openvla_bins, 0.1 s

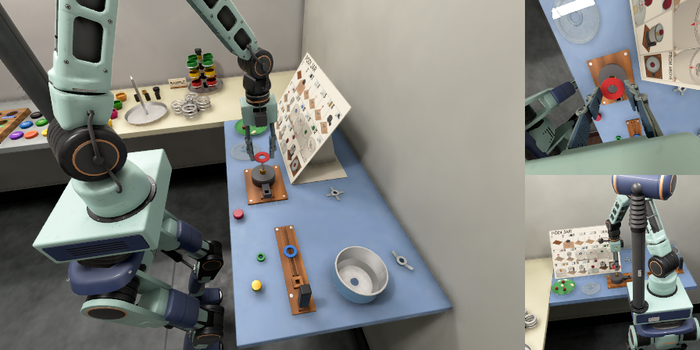R -2 -72 789, 5 71 70, 99 -14 7, 50. Base. Camera 1435, -5 -71 -70

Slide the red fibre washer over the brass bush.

128 128 128 128 128 128 85 128 128 128
